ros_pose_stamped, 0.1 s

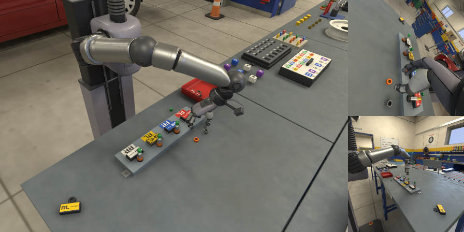R 520 -32 926, 0 0 -100, -61 -79 0, 34, tips 13 16 105, 20 62 105, 5 62 105, -9 34 56. Base. Camera 852 -548 1524, -49 55 -68, 72 69 4
pose: {position: {x: 0.5204, y: -0.0317, z: 0.9257}, orientation: {x: 0.946, y: -0.324, z: -0.001, w: 0.002}}
gripper: {position: 0.0336}
thumb: {thumb_x: 0.0126, thumb_y: 0.0161, thumb_z: 0.1047}
index: {index_x: 0.0197, index_y: 0.0622, index_z: 0.1049}
middle: {middle_x: 0.0054, middle_y: 0.0623, middle_z: 0.1048}
ring: {ring_x: -0.0085, ring_y: 0.0339, ring_z: 0.0560}
base: {forward: 0.0000, left: 0.0000, turn_left: 0.000}

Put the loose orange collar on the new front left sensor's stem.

pose: {position: {x: 0.5221, y: -0.0329, z: 0.9044}, orientation: {x: 0.998, y: -0.064, z: -0.001, w: 0.002}}
thumb: {thumb_x: 0.0126, thumb_y: 0.0162, thumb_z: 0.1048}
index: {index_x: 0.0202, index_y: 0.0628, index_z: 0.1047}
middle: {middle_x: 0.0054, middle_y: 0.0628, middle_z: 0.1046}
ring: {ring_x: -0.0085, ring_y: 0.0331, ring_z: 0.0554}
base: {forward: -0.0001, left: -0.0001, turn_left: 0.000}
